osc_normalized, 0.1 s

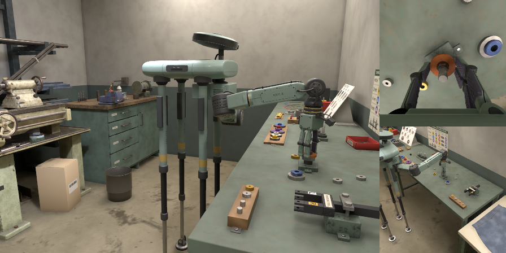R 613 -367 929, 0 0 -100, -54 -84 0, 55. Base. Camera 560 -1507 1241, -36 91 -20, 93 36 0

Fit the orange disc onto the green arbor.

[0.000, 0.000, 0.000, 0.000, 0.000, 0.000, -0.19, 0.000, 0.000, 0.000]
